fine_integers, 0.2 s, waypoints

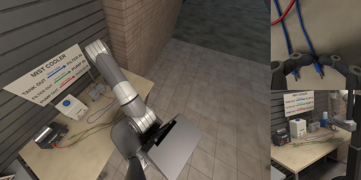R 510 -149 2, 0 0 -100, 100 -4 0, 10, tips 0 -18 157, 30 124 157, 0 16 159, -30 124 157. Base. Camera -10 109 917, 39 -37 -84, -68 -73 0
50996,-14937,192,-22656,-21739,34,1011,0,-1789,15652,3034,12449,15696,0,1552,15861,-3035,12427,15744,0,0,0

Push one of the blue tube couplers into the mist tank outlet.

50976,-14912,-185,-22645,-21733,33,1100,0,-2126,15760,3034,12461,15684,0,1252,15961,-3034,12492,15706,11,0,2
